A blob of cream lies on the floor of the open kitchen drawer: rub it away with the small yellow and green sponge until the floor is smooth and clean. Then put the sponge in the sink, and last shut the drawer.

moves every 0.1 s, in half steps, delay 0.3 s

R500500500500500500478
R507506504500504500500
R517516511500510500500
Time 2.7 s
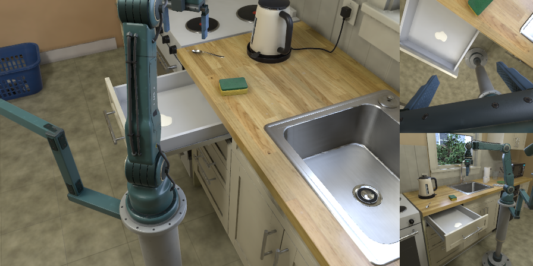C542 R485634504500600500592500461110

R531532522500520500500
R545546532500530500500
R555556541500536500500
R560560545500538500500
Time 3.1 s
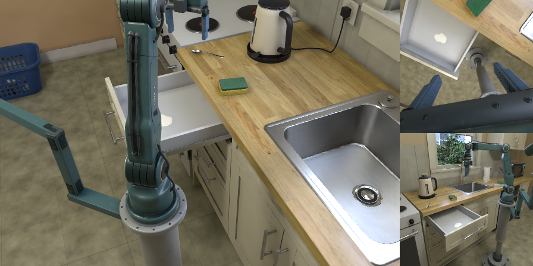C542 R487636506500600500590500457089

R560562543500538500500
R560564543500538500500
R558564542501538498500
R557566542501538498500
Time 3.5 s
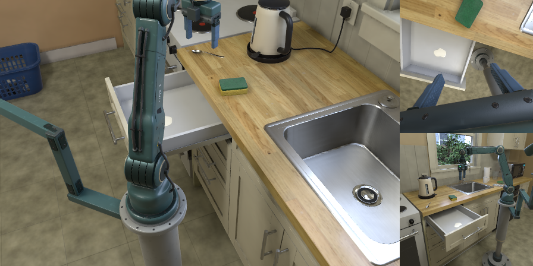C542 R498647514500600499577500436088

R555570539502540499500
R554572537502540501500
R548576535500538500500
R545578532500538500500
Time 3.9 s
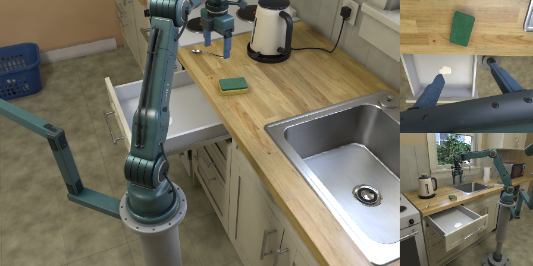C542 R510660522500600499556499417088

R536582527501538498500
R529580521501536498500
R517570513500528500500
R510552507500522500500
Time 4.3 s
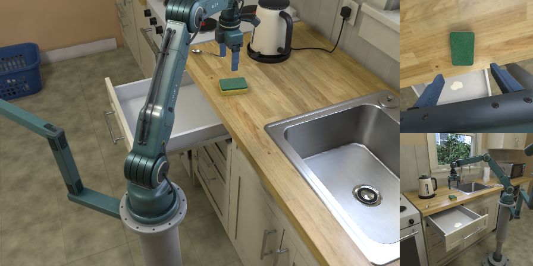C542 R519676529500600500532500405088

R504530501502512501500
R500512500
R500502500500502500500
hold
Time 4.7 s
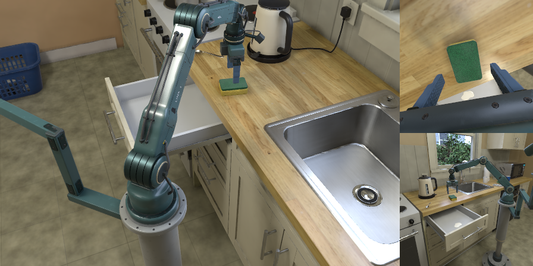C542 R523689532500600499513499401088

hold
R500514500
R502530499
R504546499
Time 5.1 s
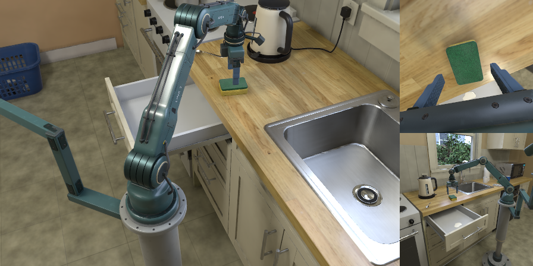C542 R523690532500600500511500401088

R504550499
R504546499
R502534499
R502518501
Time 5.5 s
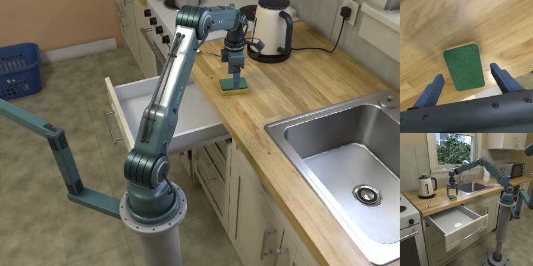C542 R523696532500600500512500401088

R500508500
hold
R500500500500498500460
R500498500500498500460
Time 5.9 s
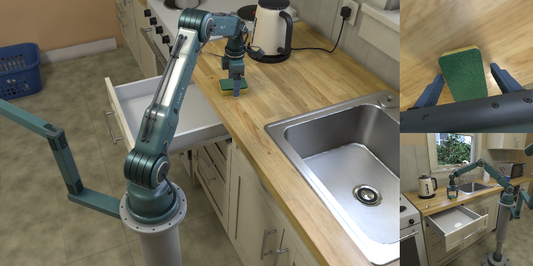C542 R524702532500600500512500401088

R500500500500500500460
hold
R500500500500500500460
R500500500500500500468
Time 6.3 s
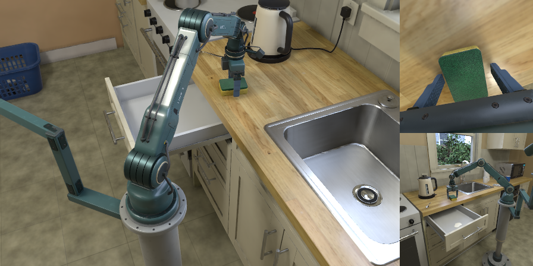C542 R524702532500600500513500401088

hold
hold
hold
hold
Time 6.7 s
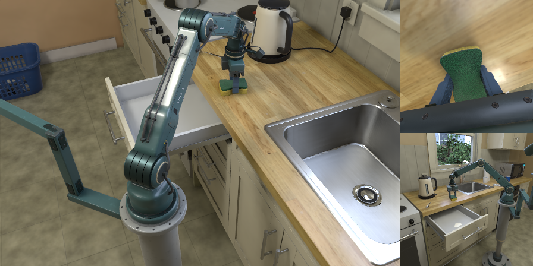C542 R524702532500600500512500401039

hold
hold
R494484498
R484464497
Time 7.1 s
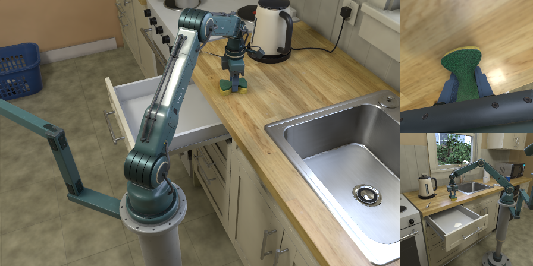C542 R524702532500600500512500401030

R458448500500496500500
R430446502500492500500
R407466506500490500500
R393488508500488500500
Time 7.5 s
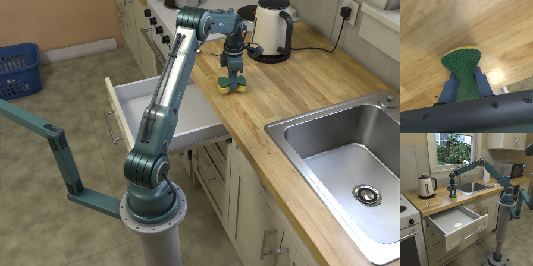C542 R522698531500600500512500401030

R385502510500486500500
R386504512500488500500
R384508512500488500500
R388514511500488500500
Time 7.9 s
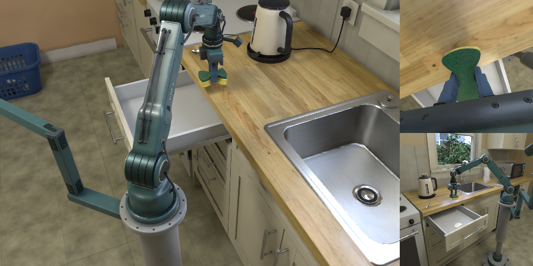C542 R502692533500600500520500402030

R391528509499486502500
R397546509499486502500
R410566507500488500500
R424582505500488500500
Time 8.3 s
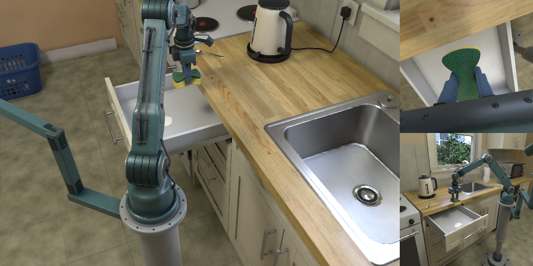C542 R479694535501600500528500404030

R443590502
R458590502501496502500
R475574501
R485552500
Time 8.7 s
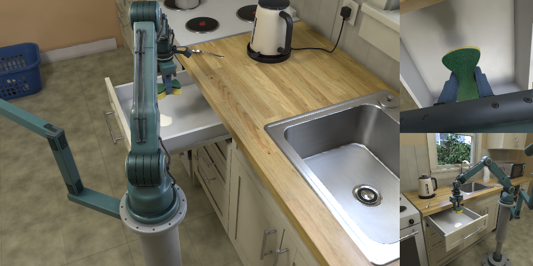C542 R462708536501600499537499407030

R494526498
hold
R500500500
hold
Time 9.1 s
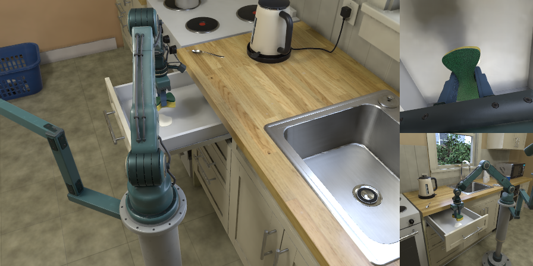C542 R457721536500600500537500407030

hold
hold
R500530500
R500562500
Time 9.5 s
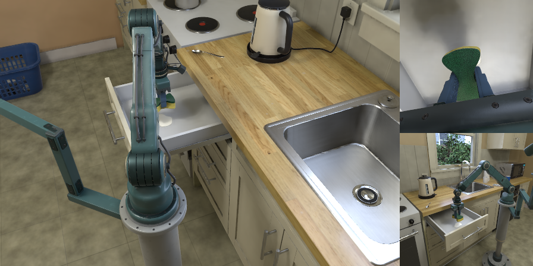C542 R457722536500600500537500407030

R500580500
R500574500
R500558500
R500540500
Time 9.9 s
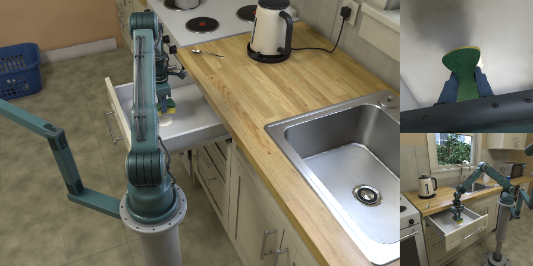C542 R457730536500600500537500407030

R497520510
R493510517
R489506522
R488504526
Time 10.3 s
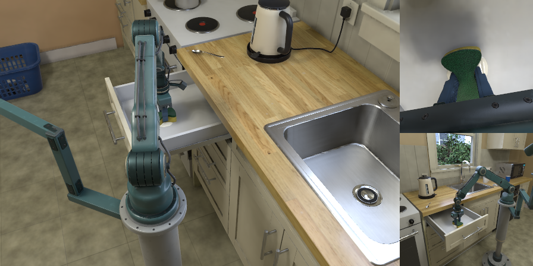C542 R457740536500600500537500407030

R488504528
R491504522
R499504504
R507504483
